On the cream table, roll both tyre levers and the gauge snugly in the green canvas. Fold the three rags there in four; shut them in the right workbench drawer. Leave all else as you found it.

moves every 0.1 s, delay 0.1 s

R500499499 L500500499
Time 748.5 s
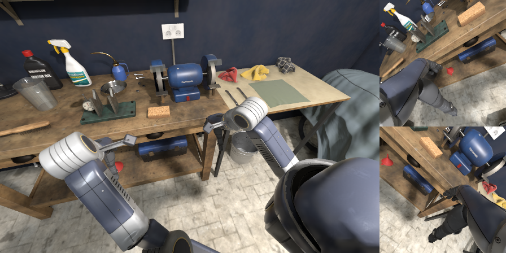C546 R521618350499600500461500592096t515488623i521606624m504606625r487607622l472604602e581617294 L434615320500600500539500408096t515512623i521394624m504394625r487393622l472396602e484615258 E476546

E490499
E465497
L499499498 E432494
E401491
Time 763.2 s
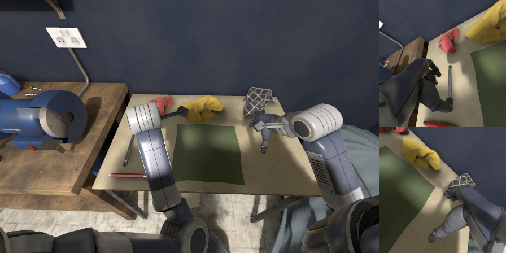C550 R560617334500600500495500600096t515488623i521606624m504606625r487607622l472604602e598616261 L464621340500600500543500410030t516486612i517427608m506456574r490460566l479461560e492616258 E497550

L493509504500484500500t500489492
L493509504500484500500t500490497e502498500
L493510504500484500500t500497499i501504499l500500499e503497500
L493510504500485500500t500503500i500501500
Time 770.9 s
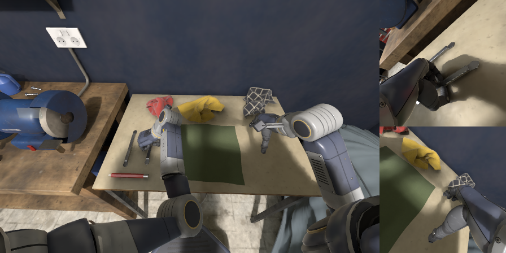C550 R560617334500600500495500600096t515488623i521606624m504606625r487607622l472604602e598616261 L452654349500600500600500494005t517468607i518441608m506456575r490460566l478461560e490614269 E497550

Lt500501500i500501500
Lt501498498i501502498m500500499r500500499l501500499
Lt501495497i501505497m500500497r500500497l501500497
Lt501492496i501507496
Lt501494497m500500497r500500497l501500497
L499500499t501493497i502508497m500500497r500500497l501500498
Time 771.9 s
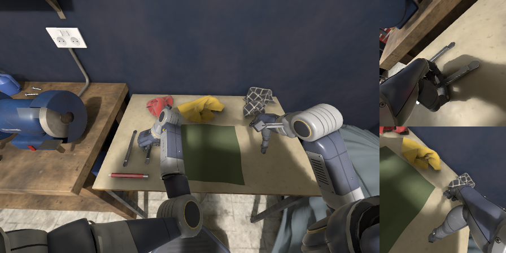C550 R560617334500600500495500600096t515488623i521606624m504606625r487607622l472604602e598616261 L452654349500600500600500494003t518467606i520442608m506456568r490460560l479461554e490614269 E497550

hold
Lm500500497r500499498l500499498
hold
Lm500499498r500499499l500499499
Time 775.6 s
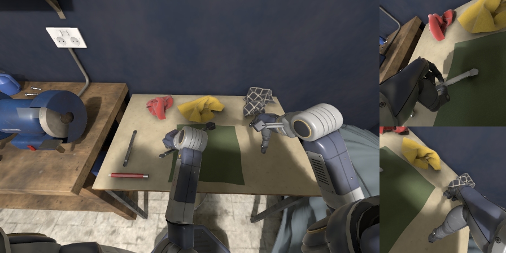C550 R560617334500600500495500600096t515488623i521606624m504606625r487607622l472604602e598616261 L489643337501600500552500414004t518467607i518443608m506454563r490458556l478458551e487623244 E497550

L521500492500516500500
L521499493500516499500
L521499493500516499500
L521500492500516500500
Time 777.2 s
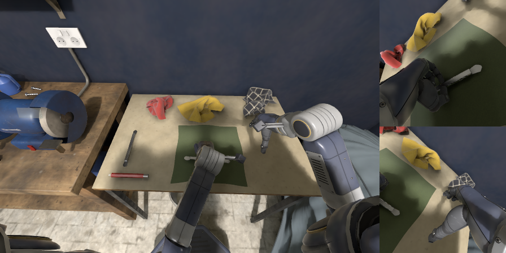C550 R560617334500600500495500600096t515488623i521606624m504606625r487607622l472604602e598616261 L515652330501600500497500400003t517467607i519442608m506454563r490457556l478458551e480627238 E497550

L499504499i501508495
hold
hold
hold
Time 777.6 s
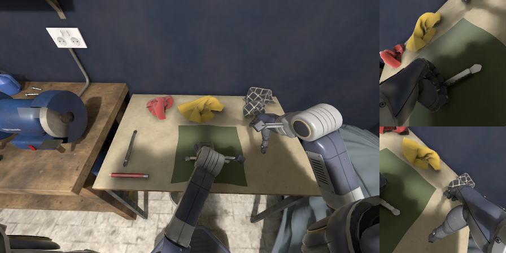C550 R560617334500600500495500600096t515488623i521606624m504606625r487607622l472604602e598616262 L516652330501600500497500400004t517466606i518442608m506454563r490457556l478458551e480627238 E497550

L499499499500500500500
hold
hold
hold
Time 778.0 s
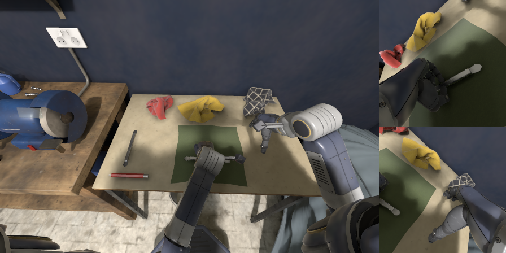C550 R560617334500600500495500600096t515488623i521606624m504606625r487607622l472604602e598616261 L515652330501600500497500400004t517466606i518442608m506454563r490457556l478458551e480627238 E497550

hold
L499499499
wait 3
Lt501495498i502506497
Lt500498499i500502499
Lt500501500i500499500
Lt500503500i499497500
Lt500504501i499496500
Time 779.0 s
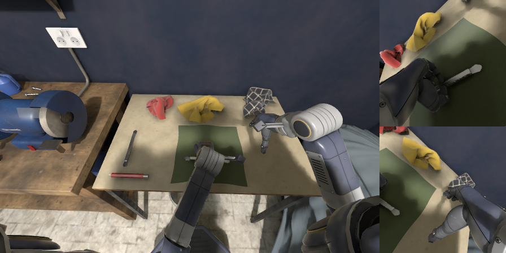C550 R560617334500600500495500600096t515488623i521606624m504606625r487607622l472604602e598616261 L515652330501600500497500400004t517467606i518441608m506454563r490457556l478458551e480627238 E497550

Lt500508500i499491500m500501503r500501502l500501501
Lt500506500i499492500m500502507r500502504l501503503
Lm500502507r500501503l501502506
Lm500501507r500501506l501501503
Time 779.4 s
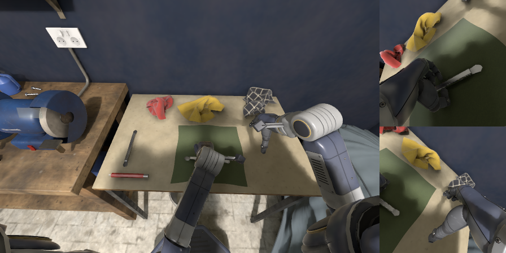C550 R560617334500600500495500600096t515488623i521606624m504606625r487607622l472604602e598616261 L515652330501600500497500400015t517475606i517433608m506456567r490459559l478460553e480627238 E497550

Lm500500505l500500502
Lr500501505l500500502
Lm500500502r500500502
Lm500500501r500500502
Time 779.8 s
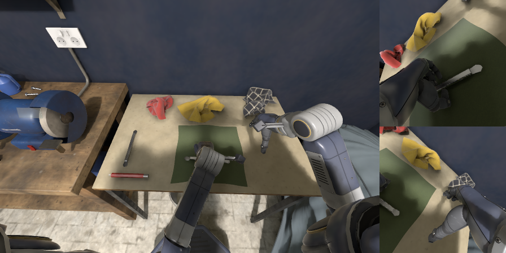C550 R560617334500600500495500600096t515488623i521606624m504606625r487607622l472604602e598616261 L515652330501600500497500400016t517475607i517431608m506457573r490460564l478460557e480627238 E497550

Ll500500502
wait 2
L499497499l501500501
L498493499500500501500
L498490499
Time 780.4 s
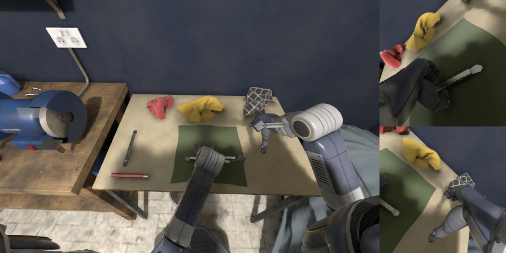C550 R560617334500600500495500600096t515488623i521606624m504606625r487607622l472604602e598616261 L515651330501600500497500400016t517475606i517431608m506457574r490460566l478460559e480627238 E497550

L496488500500499501500
L487488502500493500500
L478489504500488500500
L474490505500485500500
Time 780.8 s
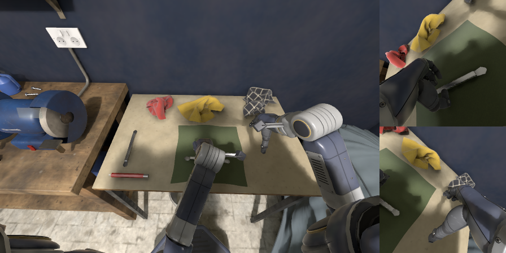C550 R560617334500600500495500600096t515488623i521606624m504606625r487607622l472604602e598616261 L512646330500600500504500400016t517475606i517431608m506457574r490460566l479460559e482626239 E497550

L473491505500485500500
L472491505500485500500
L472491505500485500500
L472494505500485501500e507495504
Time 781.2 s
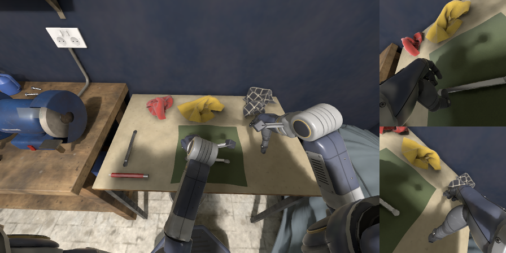C550 R560617334500600500495500600096t515488623i521606624m504606625r487607622l472604602e598616261 L500642333500600500527500404016t517475606i517431608m506457574r490460566l479460559e484625241 E497550

L471498505500485501500e505497504
L470501504500485500500e502499505
L470502504500485500500e501499506
L471501504500486500500e502499507
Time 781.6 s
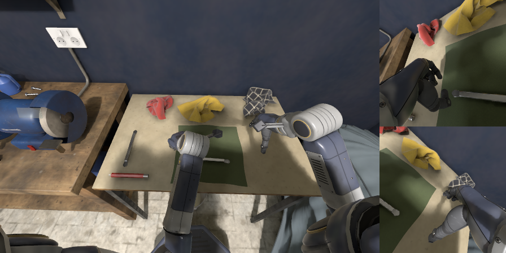C550 R560617334500600500495500600096t515488623i521606624m504606625r487607622l472604602e598616261 L487642336500600499548500412016t517475606i517431608m506457574r490460566l479460559e485624243 E497550

L470501505500486500500e502498508
L470501505501485500500e503498509
L470501504500485501500
L471501504500486500500
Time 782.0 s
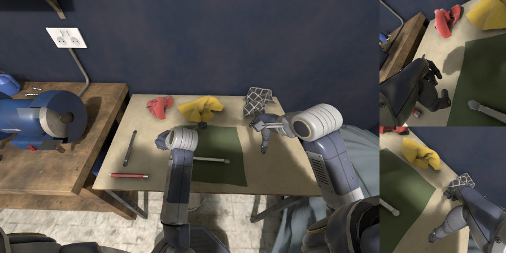C550 R560617334500600500495500600096t515488623i521606624m504606625r487607622l472604602e598616261 L475643338500600500566500425016t517475606i517431608m506457574r490460566l479460559e487623247 E497550

L471501504500486500500
L470502504500485500500
L470502504500485500500
L470501504500486501500
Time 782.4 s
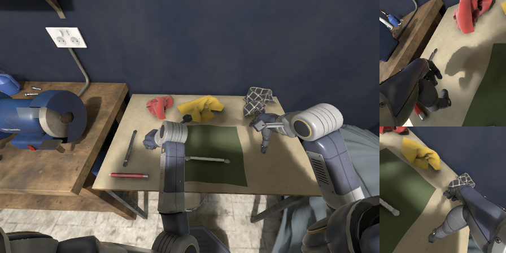C550 R560617334500600500495500600096t515488623i521606624m504606625r487607622l472604602e598616261 L462643341500600499581499442016t517475606i517431608m506457574r490460566l479460559e487621253 E497550

L471501504500486501500
L471501504501485500500
L470501504501485500500e503492519
L470501504500486500500
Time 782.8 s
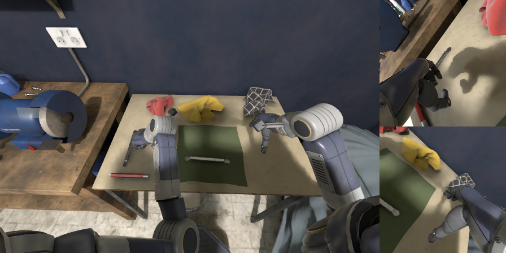C550 R560617334500600500495500600096t515488623i521606624m504606625r487607622l472604602e598616261 L448644343500600500593500464016t517475606i517431608m506457574r490460566l479460559e488619261 E497550

L470501504500486500500
L470501504500485500500
L470501504500485500500
L471501505500486500500
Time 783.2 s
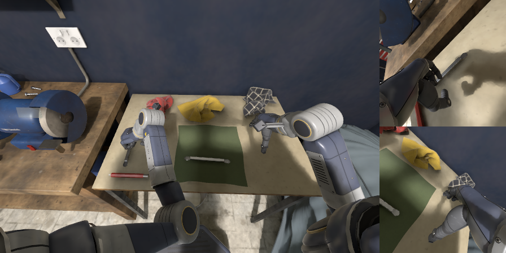C550 R560617334500600500495500600096t515488623i521606624m504606625r487607622l472604602e598616261 L437644345500600499598500482016t517475606i517431608m506457574r490460566l479460559e487616271 E497550

L473501504501487500500
L483500502501491501500
L494500500
hold
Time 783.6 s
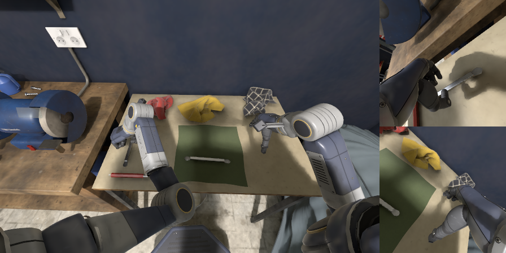C550 R561617334500600500495500600096t515488623i521606624m504606625r487607622l472604602e598616261 L428645347500600499600500498016t517475606i517431608m506457574r490460566l479460559e485614276 E497550

hold
L500506498
L501512497
L501515497
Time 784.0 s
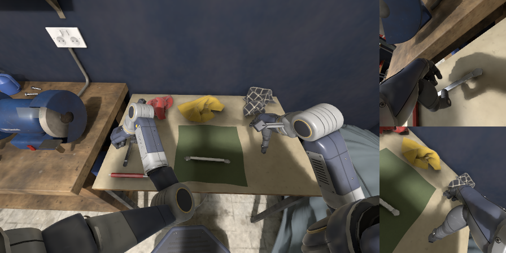C550 R561617334500600500495500600096t515488623i521606624m504606625r487607622l472604602e598616261 L428648347499600500600501498016t517475606i517431608m506457574r490460566l479460559e485615275 E497550

L501514497e500502495
L500510498
L500506499
L499504499
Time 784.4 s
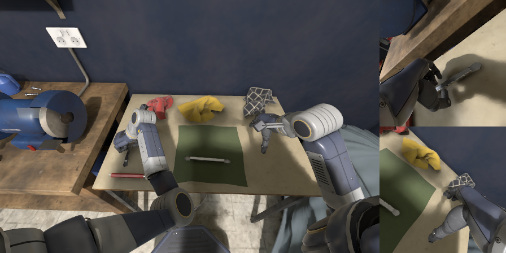C550 R561617334500600500495500600096t515488623i521606624m504606625r487607622l472604602e598616261 L428652346500600500600500498016t517475606i517431608m506457574r490460566l479460559e484616273 E497550

L499504499
L499504499
L499503499
L499502499
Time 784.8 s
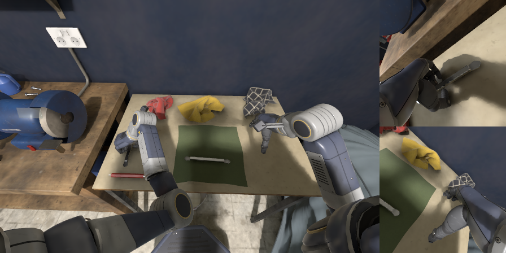C550 R561617334500600500495500600096t515488623i521606624m504606625r487607622l472604602e598616261 L428654346499600500600501498016t517475606i517432608m506457574r490460566l479460559e484617273 E497550

hold
hold
L500501499500501499500t500496500i500504500
L500500499t501495500i501505500
hold
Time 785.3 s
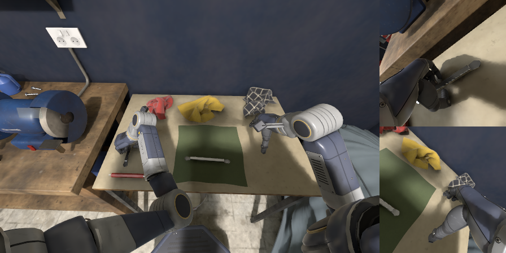C550 R561617334500600500495500600096t515488623i521606624m504606625r487607622l472604602e598616261 L428654346500600500600500497012t517472607i517435607m506457574r490460566l479460559e484617273 E497550

Li500505501
Lt500498500i500504501
Li501505500
Lt500497500i501505500
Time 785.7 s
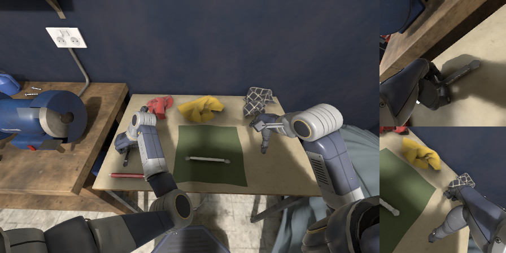C550 R561617334500600500495500600096t515488623i521606624m504606625r487607622l472604602e598616261 L428654346500600500600500497007t518469607i518439608m506457574r490460566l479460559e484617273 E497550

Lt500497500i501505500
Lt500496500i499500500
Lt500499499i500502499
Lt501496497i501505497m500500497r500500497l500500498
Lt501494496i502508496
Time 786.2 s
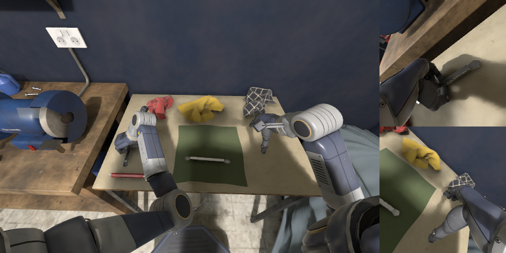C550 R561617334500600500495500600096t515488623i521606624m504606625r487607622l472604602e598616261 L428654346500600500600500497003t518467606i518442608m506457573r490460565l479460559e484617273 E497550

Lm500500497r500500497l501500497
Lt500493497i501508496m500500497r500500497
Lm500500497l501499498
Lm500500497r500500497l500500498
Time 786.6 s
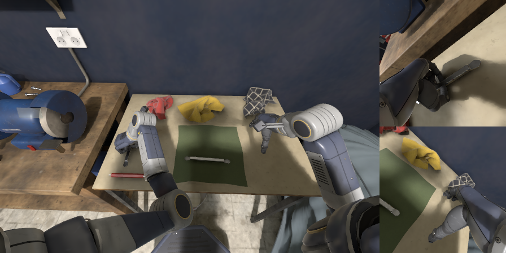C550 R561617334500600500495500600096t515488623i521606624m504606625r487607622l472604602e598616261 L428654346500600500600500497003t518467606i519442608m506456570r490460562l479460556e484617273 E497550

Lm500500497r500500497l500500498
hold
Lm500500497r500499497l500499498
hold
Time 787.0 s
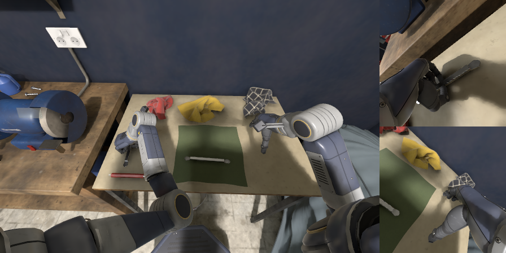C550 R561617334500600500495500600096t515488623i521606624m504606625r487607622l472604602e598616261 L428654346500600500600500497003t518467606i518442608m506456566r490460559l479460553e484617273 E497550

hold
Lm500499498r500499499l500499498
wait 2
L499496499r499499499
L499492499
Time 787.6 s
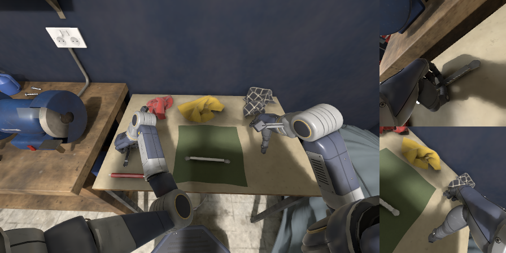C550 R561617334500600500495500600096t515488623i521606624m504606625r487607622l472604602e598616261 L428654346500600499600500497003t518467606i518442608m506455563r490458557l478458551e484617273 E497550

L499490499
L499490499
L499489499
L499489499
